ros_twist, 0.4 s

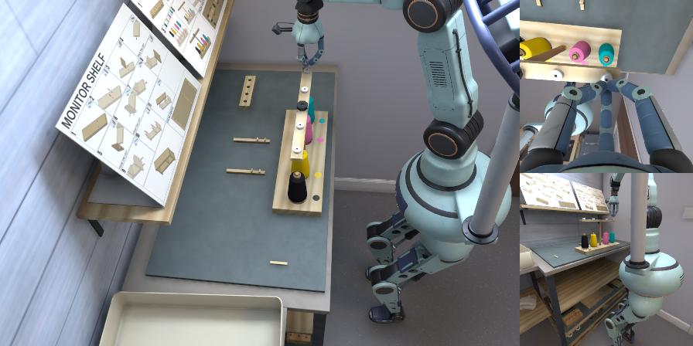R 370 -263 1164, 0 0 -100, -49 -87 0, 2, tips 0 -7 147, 9 5 147, -9 5 147. Base. Camera 374 858 2053, 10 -61 -79, -99 -7 -8

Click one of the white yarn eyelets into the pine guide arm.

twist: {linear: {x: 0.002, y: 0.001, z: -0.020}, angular: {x: 0.00, y: 0.00, z: 0.00}}
gripper: {position: 0.000}
thumb: {thumb_x: 0.000, thumb_y: 0.012, thumb_z: -0.003}
index: {index_x: -0.012, index_y: -0.007, index_z: -0.005}
middle: {middle_x: 0.013, middle_y: -0.007, middle_z: -0.005}
cmd_vel: {linear: {x: 0.000, y: 0.000}, angular: {z: 0.000}}
